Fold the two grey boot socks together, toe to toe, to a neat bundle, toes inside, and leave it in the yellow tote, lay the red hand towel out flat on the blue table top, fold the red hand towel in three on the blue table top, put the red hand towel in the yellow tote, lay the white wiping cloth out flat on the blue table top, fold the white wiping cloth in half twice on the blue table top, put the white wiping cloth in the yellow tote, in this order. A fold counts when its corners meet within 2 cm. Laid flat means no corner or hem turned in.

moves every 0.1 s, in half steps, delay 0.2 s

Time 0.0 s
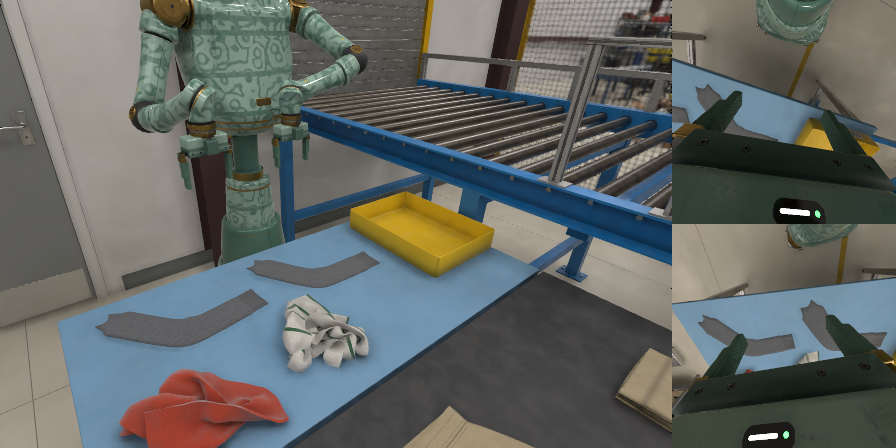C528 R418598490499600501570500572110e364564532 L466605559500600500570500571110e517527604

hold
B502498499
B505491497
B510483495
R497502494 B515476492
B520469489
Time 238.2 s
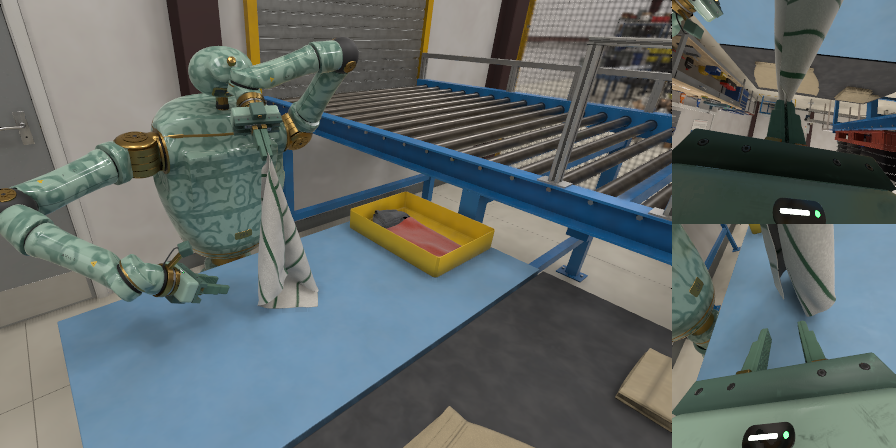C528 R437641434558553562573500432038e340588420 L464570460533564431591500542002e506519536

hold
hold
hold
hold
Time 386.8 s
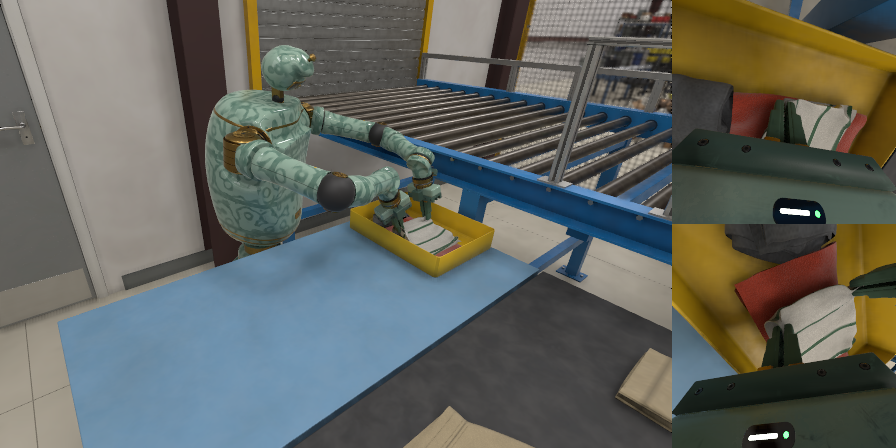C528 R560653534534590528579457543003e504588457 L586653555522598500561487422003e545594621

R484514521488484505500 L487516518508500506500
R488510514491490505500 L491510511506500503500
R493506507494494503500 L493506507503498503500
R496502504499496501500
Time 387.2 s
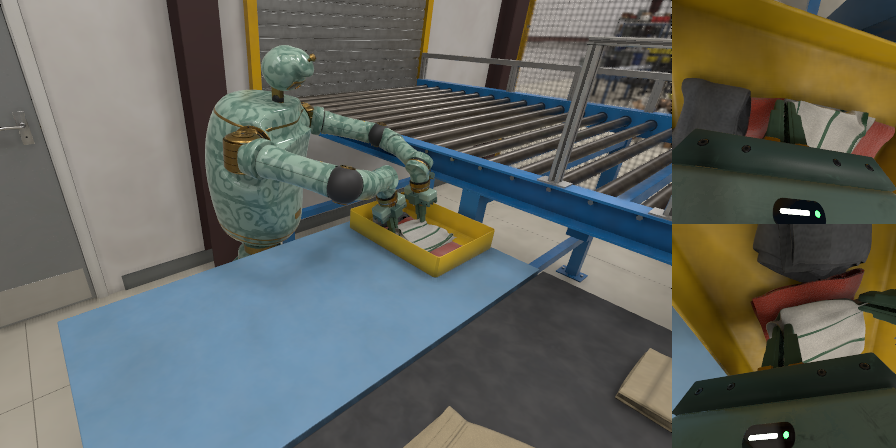C528 R556657538527594521574466557003e509586464 L583657559517598507562495422003e545594621

hold
R497500500
hold
hold
R497500500499500501510 L499498501503502500510
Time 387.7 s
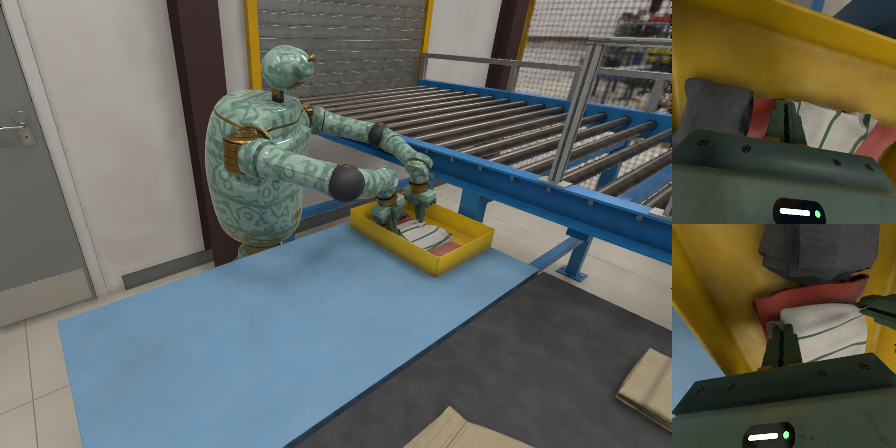C528 R556658539525594521574467559003e510586466 L582658560516598508563496422003e545595622

R496500498496500504517 L498500504503502500521
R493498495493500510500 L494498508504500502500
R490496493490500512500 L488496514507498505506
R489494491490500512500 L487496515507500505500
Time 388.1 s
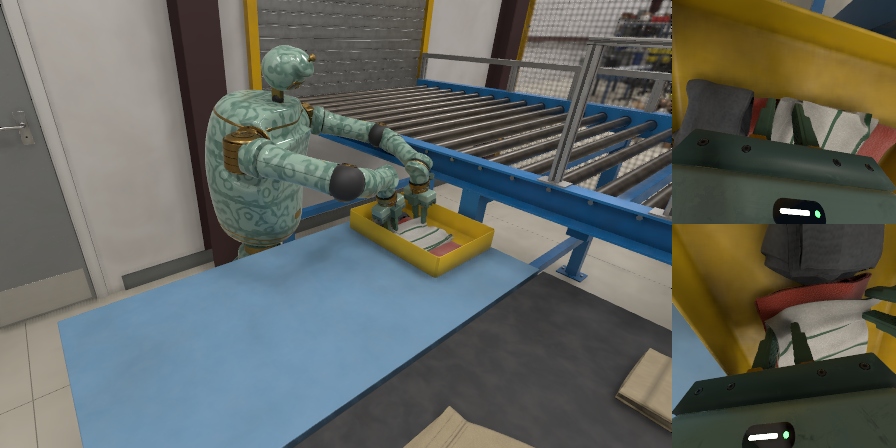C528 R555658539523596519574470560020e510585466 L582658561515598509562497422024e545594621

R489492491490500512500 L487494515505500506500
R488486492491500511500 L490488512505498506500
R490478493494500505504 L491480508
R493464495 L494462503503500500500
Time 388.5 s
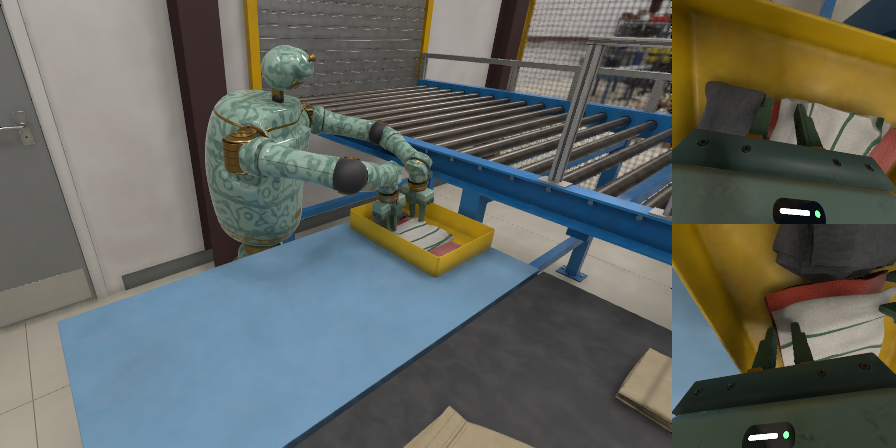C528 R553656537514598511577482562020e512582470 L579657564512598514563504422030e545593622

R497448497500500500505 L497446500
R499438499 L499434493
R500436500 L499432490497500500500
R497460500 L500456494
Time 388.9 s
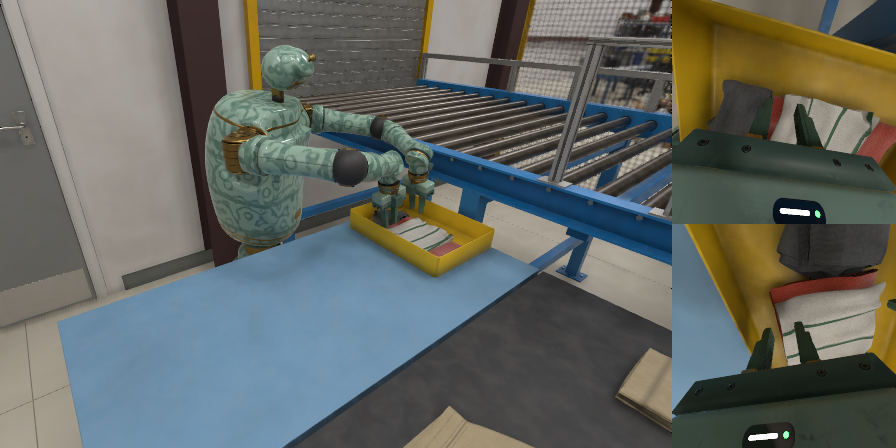C528 R552647536512599510577484562030e511576469 L578648564511598516563505422030e546587623

R499486501
L500498500500500500500
hold
R502500496499500499503 L503498494499500499500
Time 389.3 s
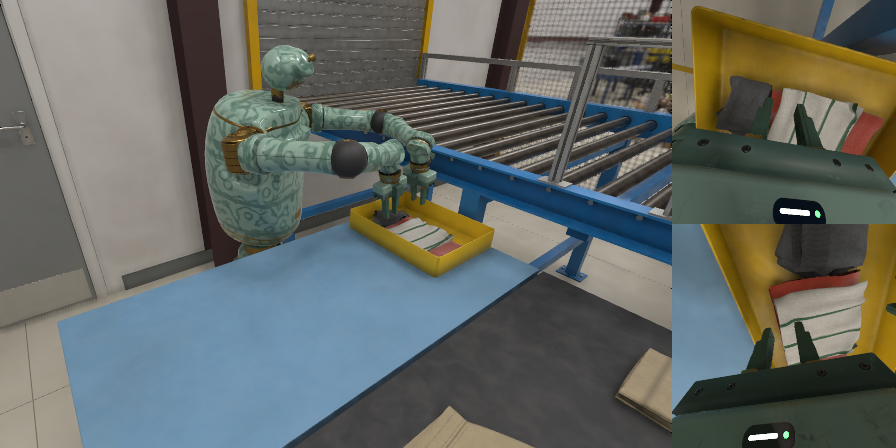C528 R552640536512599510577484562030e511571468 L579640563511598514563504422030e546582623

R522502477496502498500 L520502468489500497500
R548506455490502498507 L542508439480502494500
R566510439489500497500 L558510416475502491500
R573512432487500495503 L566512406469502490500
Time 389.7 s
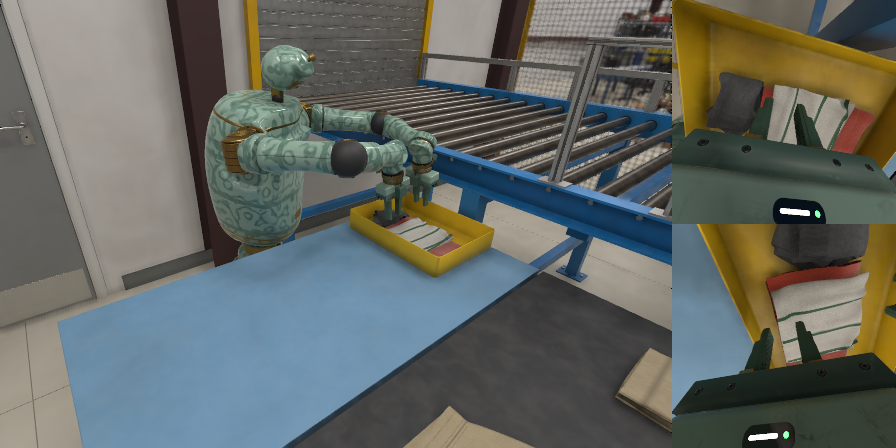C528 R555641532513599507577485562037e511571468 L582640558513599509563499422030e546583621

R572514431487502495500 L564514408468504489500
R568518435487502495503 L561518413471502489500
R553528445492500497500 L548528431476502492500
R540538458496500498500 L535536449482502495500
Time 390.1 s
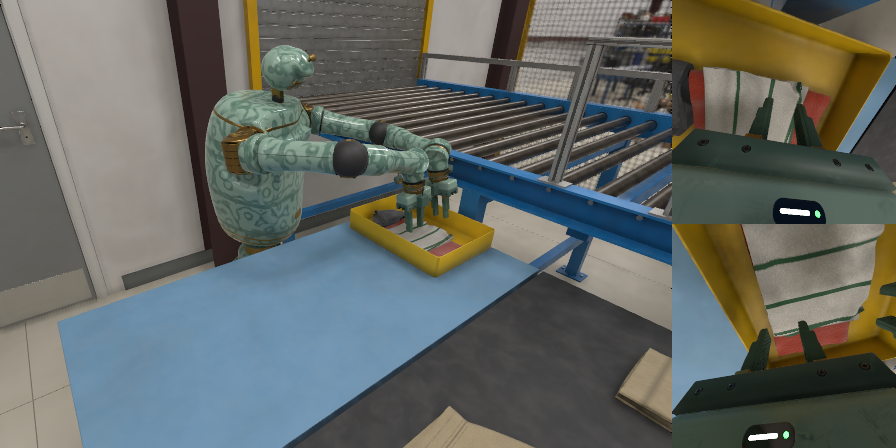C528 R571644517515599498577489562043e511571470 L596644539519597487560478423030e545589607

R528536469496500498500 L525534463487502498500
R519530477497500500500 L518528475490500498500
R508516488 L508516488494500497500
R500504497499500499503
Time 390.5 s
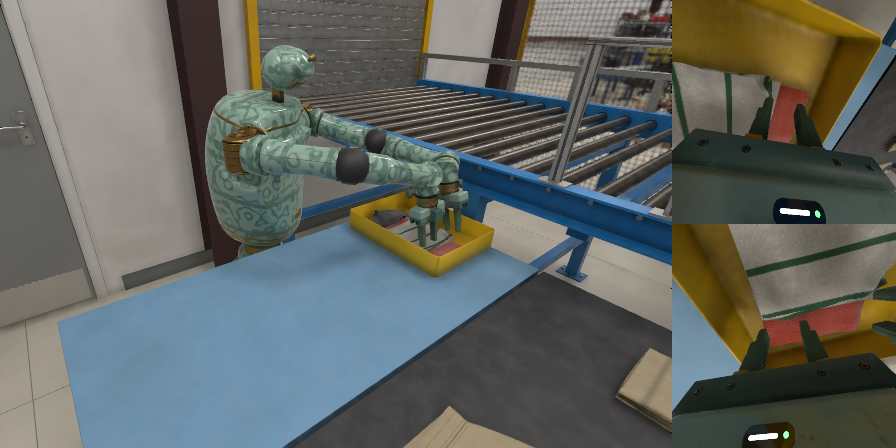C528 R579652508515599495577491563043e513577473 L603651528520595476559469426030e540593592

hold
L500498500
hold
hold
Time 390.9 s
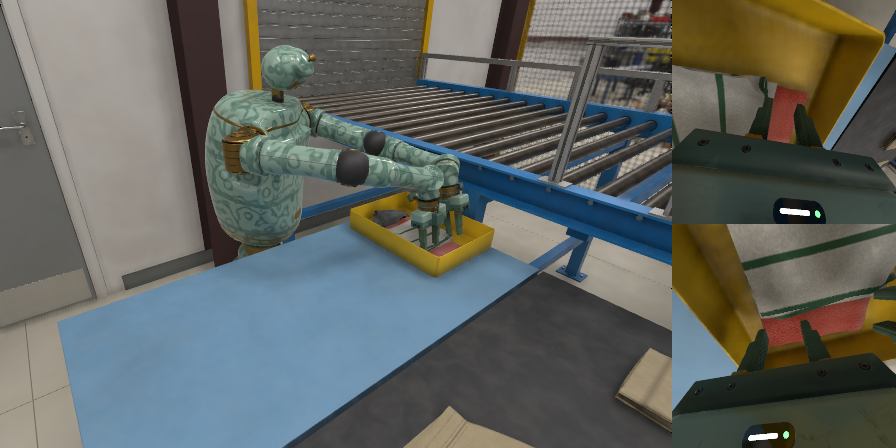C528 R580653507516599494577492563046e513578473 L604653527521594475559467426030e539594590

hold
R501502507496500498477 L500506503500500500485
R504508510489500497460 L500514506500500500470
R502512511486502497468 L500518508
R501510510486502497500 L500516508
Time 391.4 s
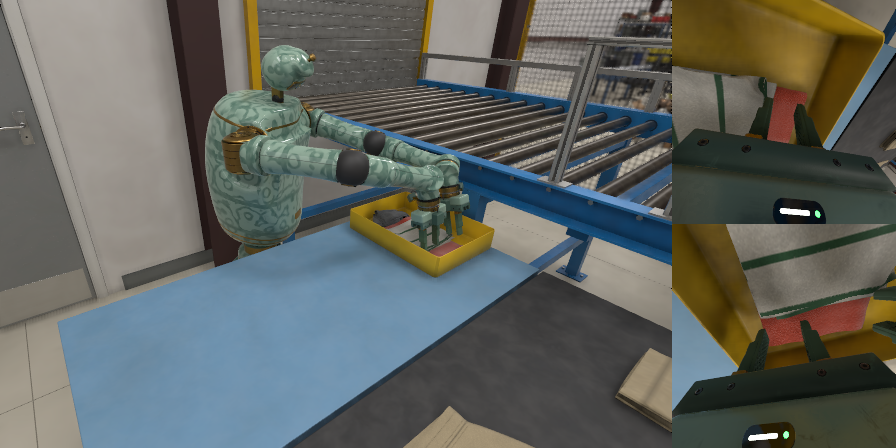C528 R580653508516598493577492563032e513578474 L604653527521594475559467426024e539595590

R500510506 L498514504
R500508503497500500500 L499512501
R499510501 L500512500
R499512501 L500512500
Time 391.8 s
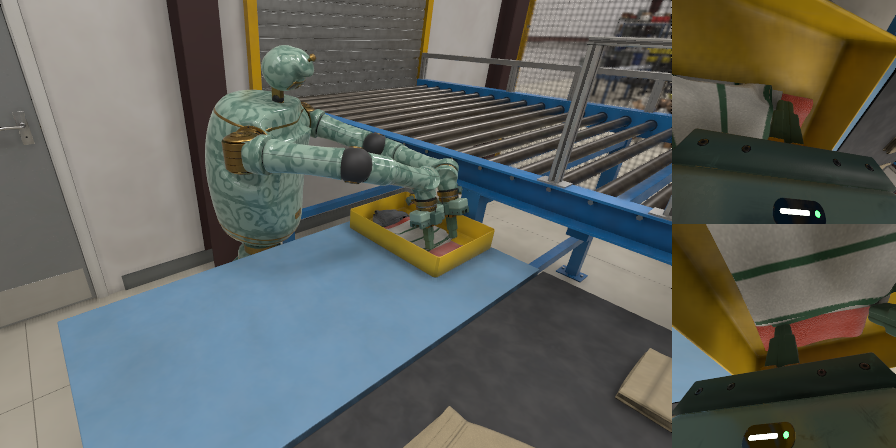C528 R581656510518597484578496563000e515579479 L604657529521594474559467426000e539597591

R499510501 L499510499
R499508501 L499508501
L499504501
hold
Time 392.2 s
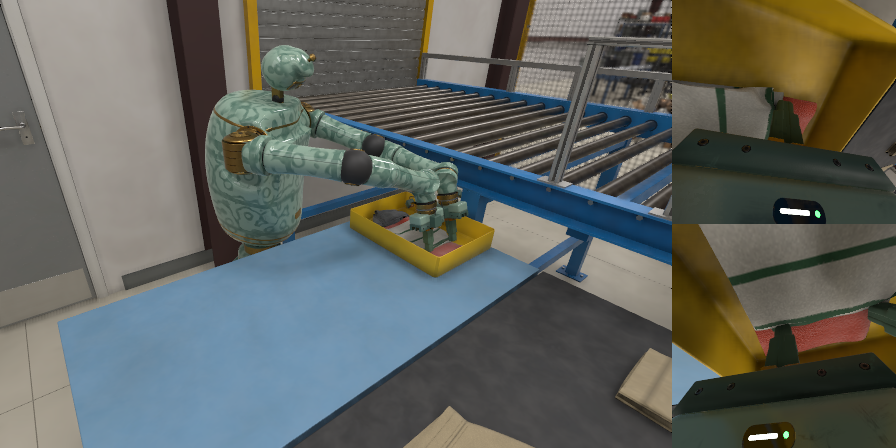C528 R581659510517597484578497563000e515580480 L604660529521594474559467426000e538598589

hold
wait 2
L500500500
L500502500
R496500498
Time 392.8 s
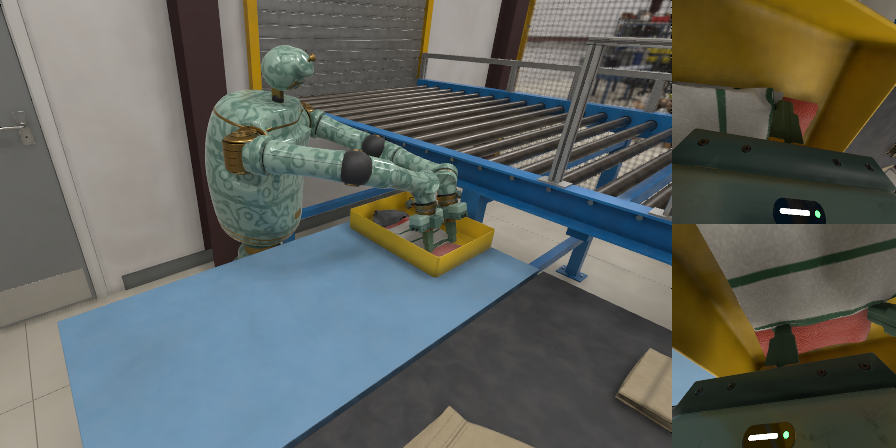C528 R581659510517597484578497563000e515581480 L604661529521594474559467426000e538598589

R493500498
R493498498
R490498498
R487500495
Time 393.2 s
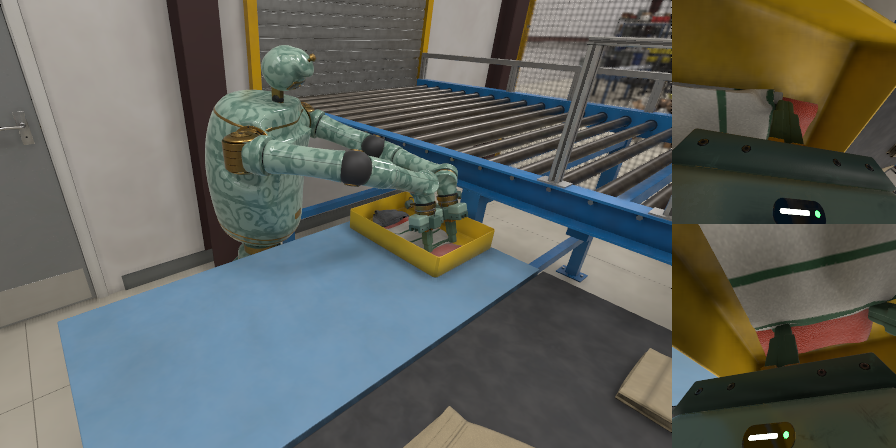C528 R580659510518597484578497563000e515580479 L604661529521594474559467426000e538598588

R487500495
R490500498
R492500500
hold
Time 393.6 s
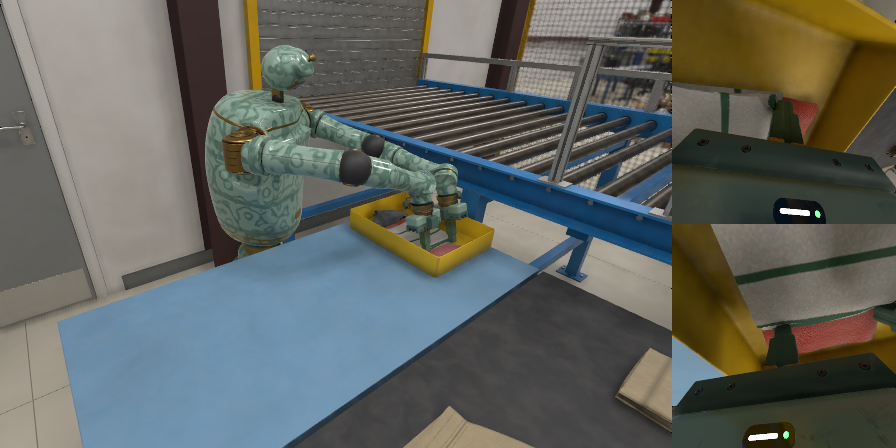C528 R578659509518597484578496563000e515580477 L604661529521594474559467426000e538598588

hold
hold
L500490500
L500478497
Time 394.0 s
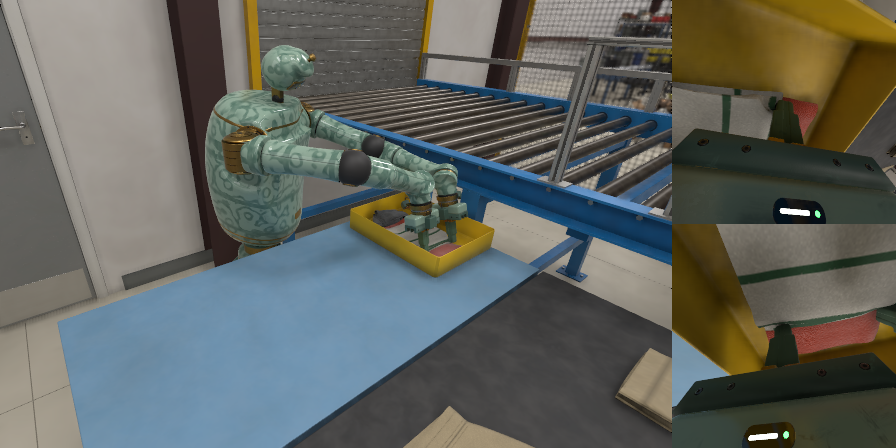C528 R577659509518597484578496563000e514579476 L604661529521594474559467426000e538598588

L494472500
L486470505501500501500
L473478515504500504500
L461490520505500506500
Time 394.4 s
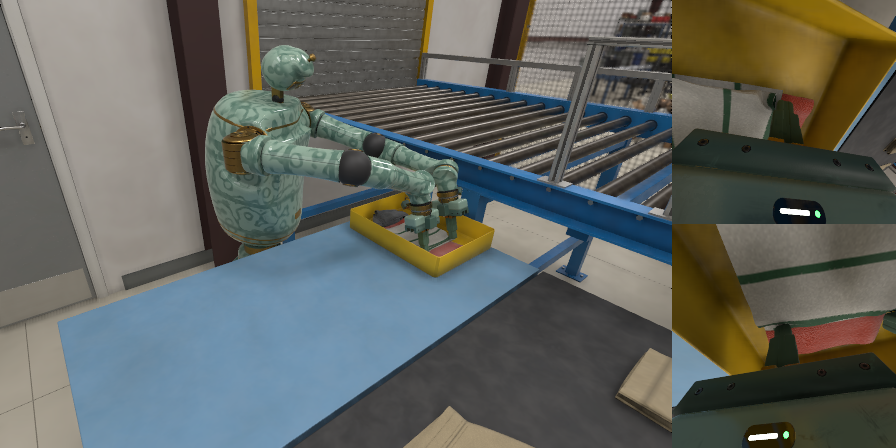C528 R577659509518597484578497563000e514579477 L604657529521595475559467426000e539597590

L462506521
L472520517
L484524509
L494522503
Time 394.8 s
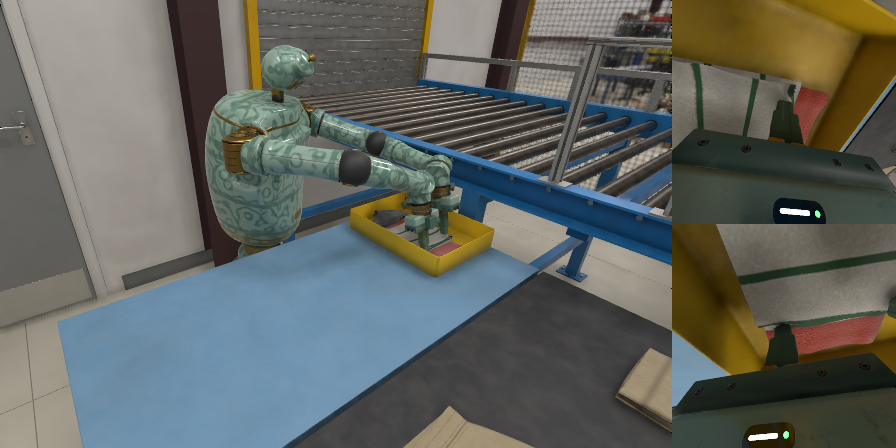C528 R577659509518597484578497563000e514579476 L597656533519596477560471426000e542598601

L497516500
L500508500
L501504501
L501502501
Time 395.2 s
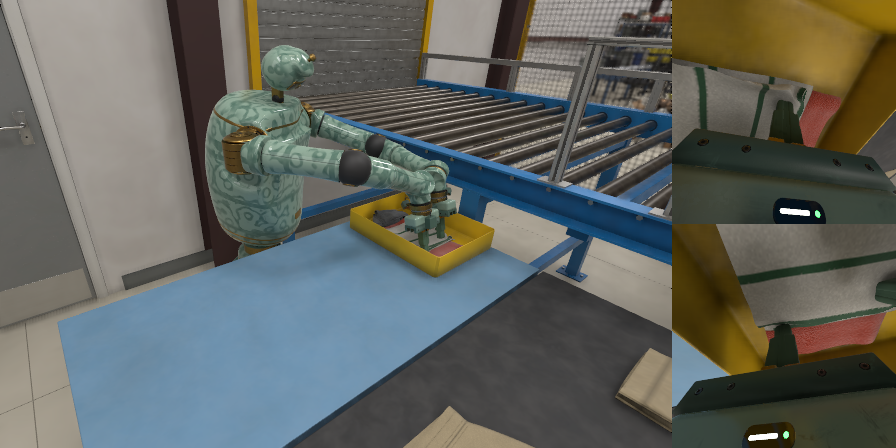C528 R577659509518597484578497563000e514579476 L595660533518596477560471426000e542601603

L506500503
L508500503
L510500505
L508500506
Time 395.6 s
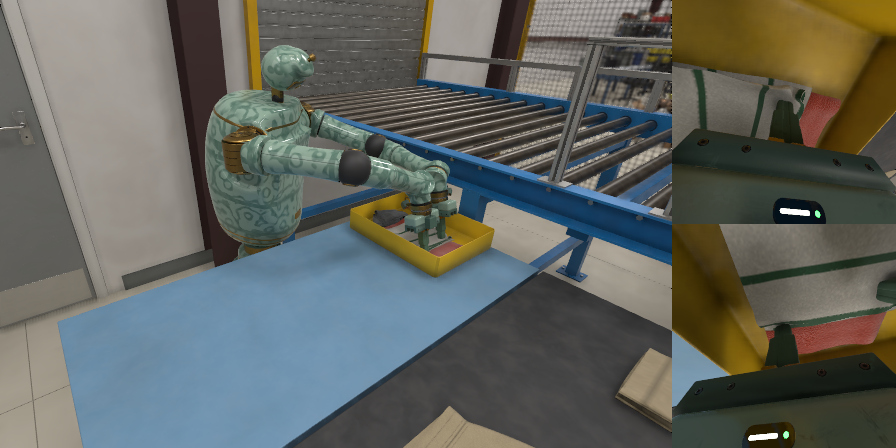C528 R577659509518597484578497563000e514579476 L596660534518596477560471426000e542601603

L507500505
L506500503
hold
hold
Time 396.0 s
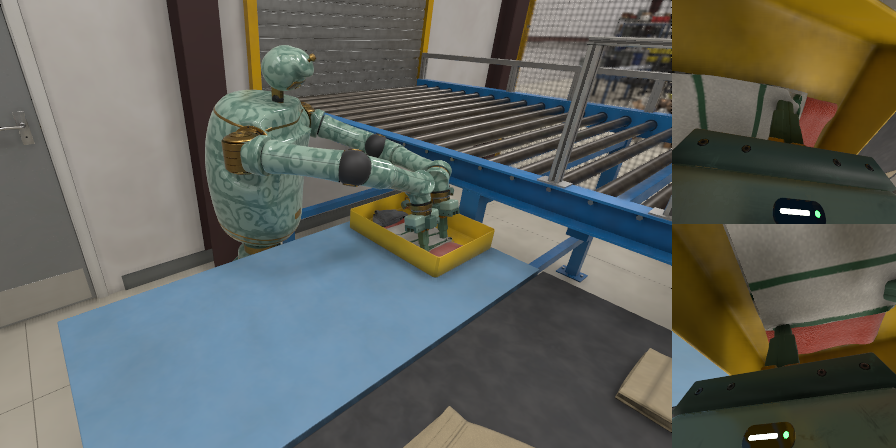C528 R577659509518597484578497563000e514579477 L598661535518596477560471426000e541600602

hold
R499494499
R500490497500500500510
R506488492 L500496500
R510486488500500500529 L500490500
R510480485503500503500 L500478500
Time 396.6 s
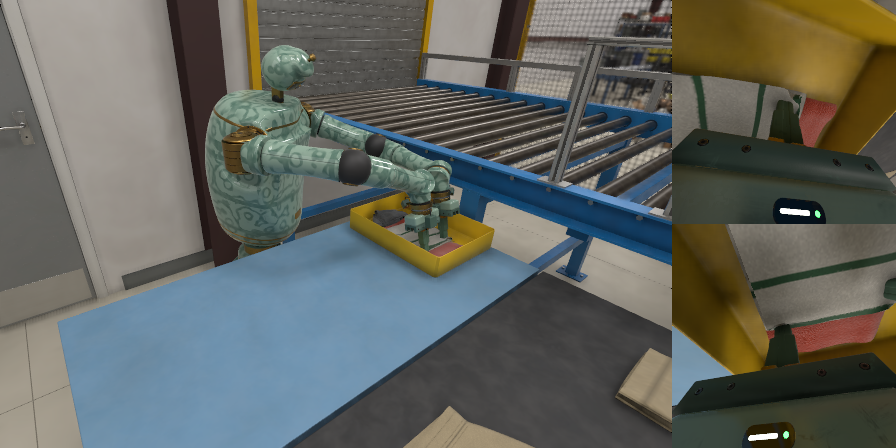C528 R577658509518597484578497563001e514579476 L598661535518596477560471426000e541600602

R508474485507500505514 L499466501
R503466486507500505500 L497456500
R502464490505500506500 L497452500
R500476494 L499468501
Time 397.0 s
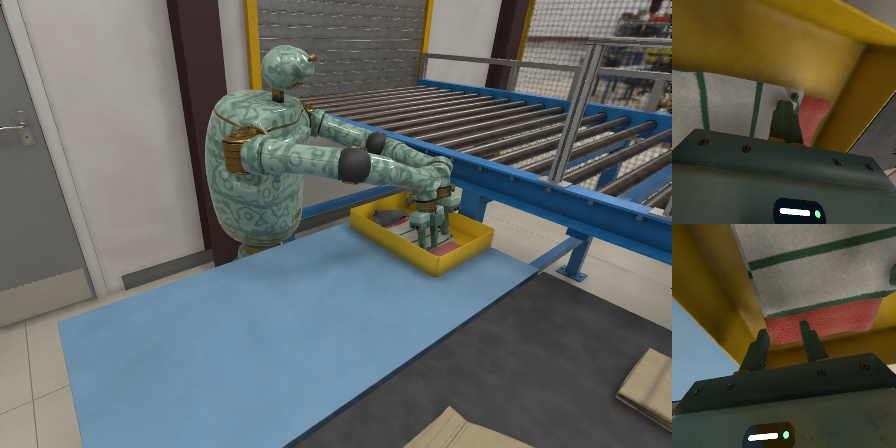C528 R579654505516598486578496563045e514577475 L598656535518596477560471426000e542598603

L500488500
hold
hold
R485466498503502500506 L489464500503504500514
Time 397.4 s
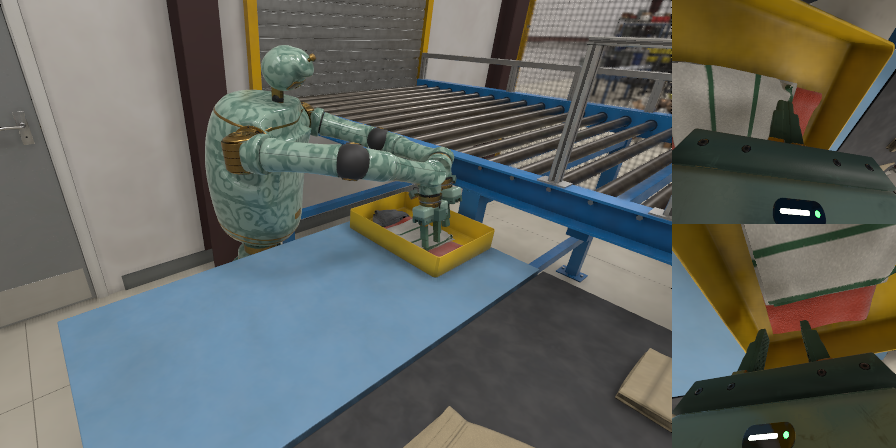C528 R580649504513598489578497563045e513575474 L598649535518596477560471426000e543595604

R466430496503504500513 L479430501507506499534
R452408493503506500500 L469408499509510497500
R441406486504506502506 L459404497510512499513
R422418469506510503500 L440416491511516500500e504450502
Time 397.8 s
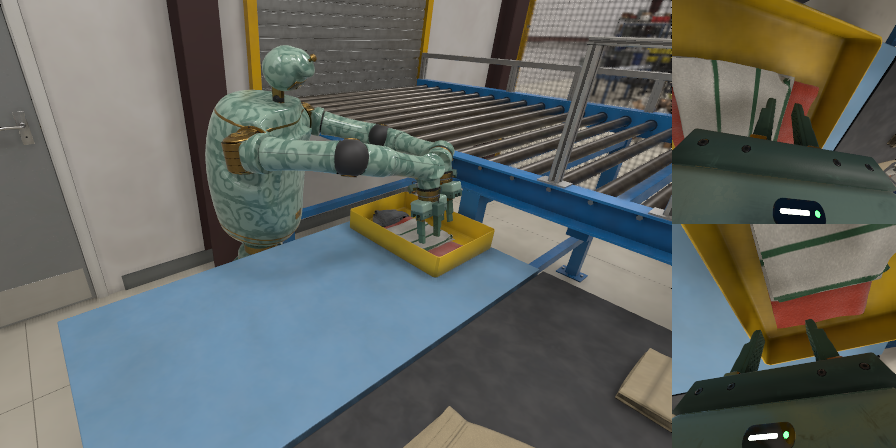C528 R577642504513599490579496561058e511569470 L596642535518596479558472423035e544590605

R403438451504514504504 L416434483513520502509e500462503
R391458435504516504500 L399454479511524503500
R385472429504518504505 L390468479510524505509
R384480428503518506500 L389474477510524505500
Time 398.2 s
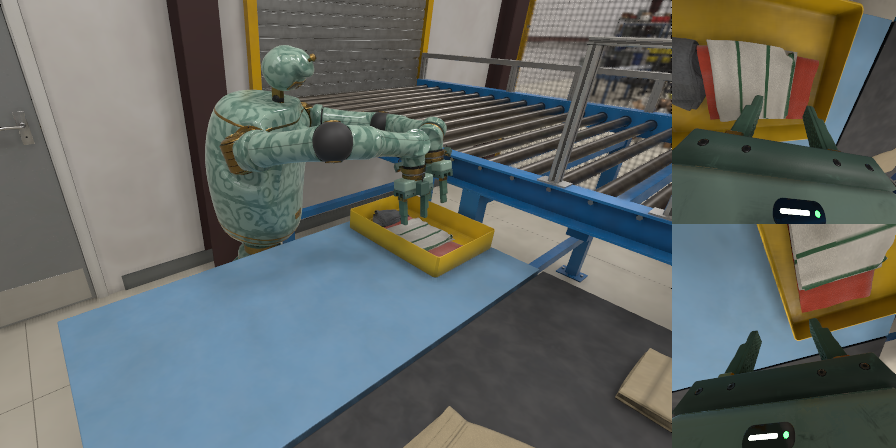C528 R560624497512599492583495556068e499557455 L583624532517597485548478415057e545579606

R383482426503518506504 L389476477508526506509
R383480426504518507500 L388476476508526506500
R385480429503518506503 L391474476508524506506
R399482438501514504500 L405478479507522505500
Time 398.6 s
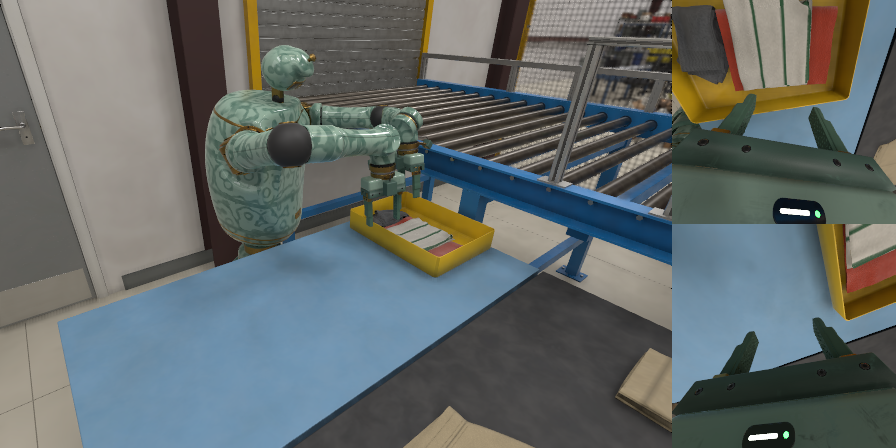C528 R535619481509599493590495544077e477555436 L559618527512599488531485406074e545574605

R420488452501512504500 L424482486506518503500
R456494473 L458490493
hold
R499498501 L500500503500500503500
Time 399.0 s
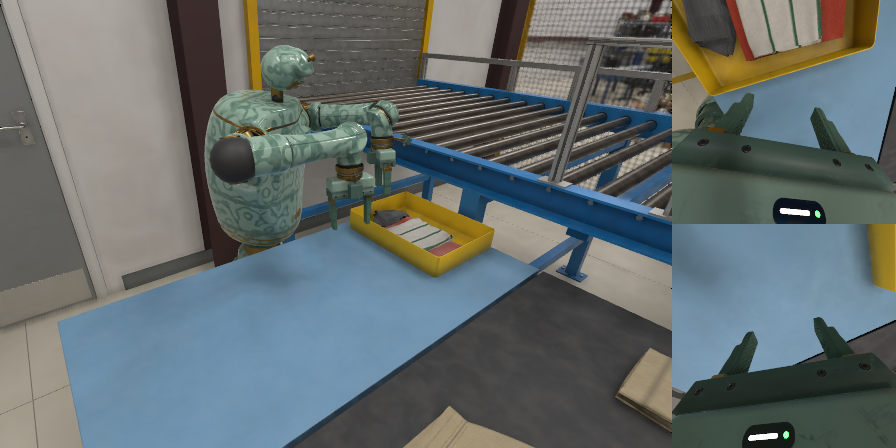C528 R513616467507600495594495534080e453561426 L539613523508599492516491402080e543569598

hold
hold
hold
R500500500 L499500499
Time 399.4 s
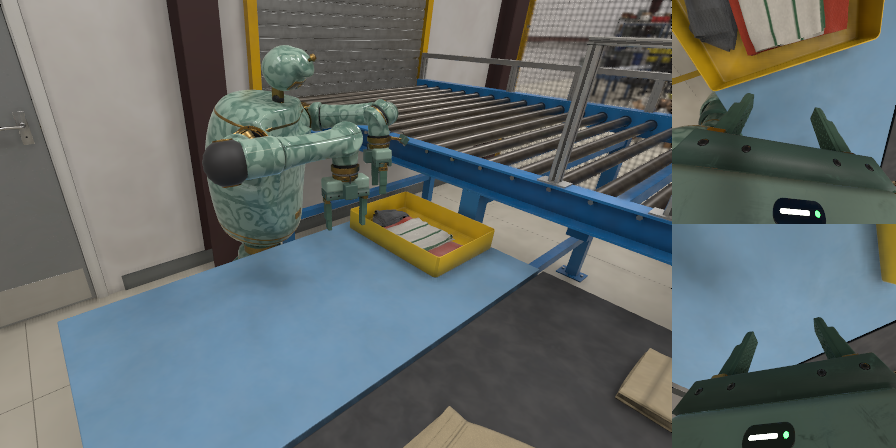C528 R512615466505600495594497533080e451561426 L537612523506599492515491402080e543569598

R500500497 L500500497
hold
hold
hold
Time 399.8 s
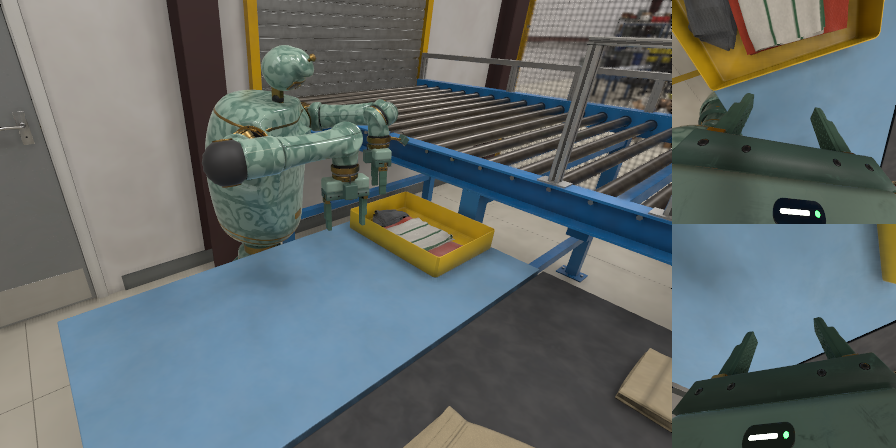C528 R512615466505600495594497533080e451561426 L537613522506600492515491402080e542569597

hold
hold
R499498501
hold
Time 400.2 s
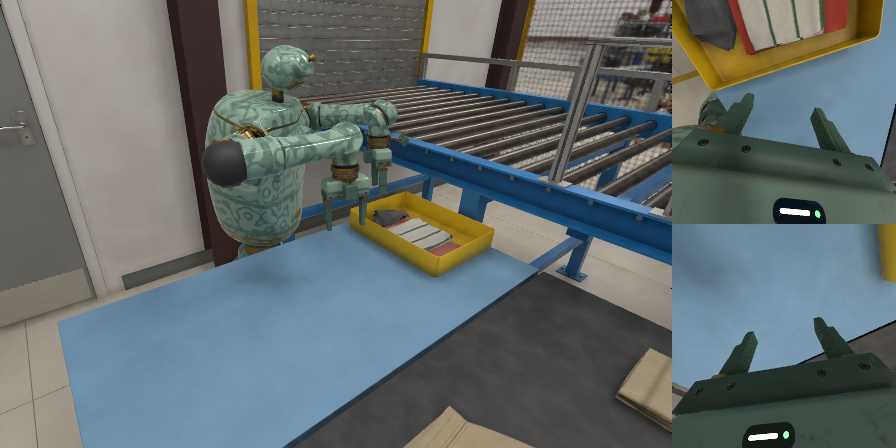C528 R512615466505600495594497533080e451561426 L537613522506599492515491402080e542569597

hold
hold
hold
hold
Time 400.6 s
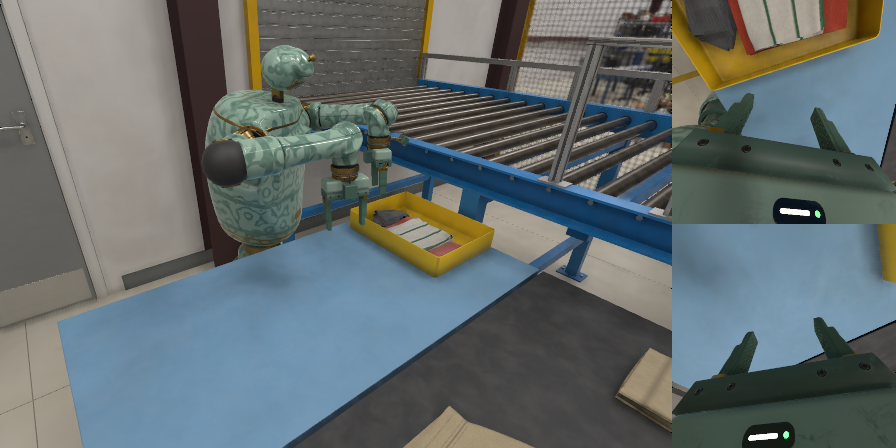C528 R512615466505600495594497533080e451561426 L537613522506599492515491402080e542569597

done
